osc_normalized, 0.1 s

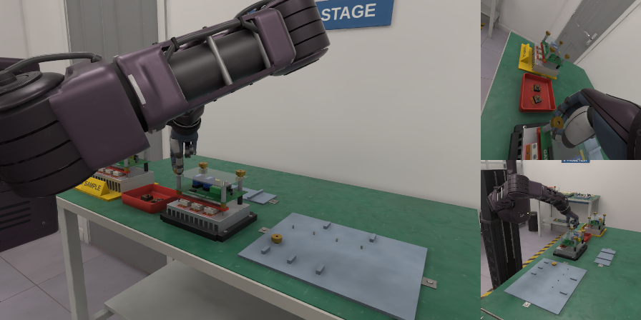R 441 47 124, -1 -1 -100, 63 78 -1, 14, tips 12 27 103, 20 53 105, 4 52 104, -8 33 50, -17 33 45. Base. Camera -59 -476 324, 80 55 -24, 57 -82 2

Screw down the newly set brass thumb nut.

[0.002, -0.001, 0.000, 0.000, -0.003, -0.322, 0.99, 0.000, 0.000, 0.000, 0.000, 0.000, 0.000, 0.000, 0.000, 0.000, 0.000, 0.000, -0.006, -0.002, 0.000, -0.009, 0.000, 0.000, 0.000]
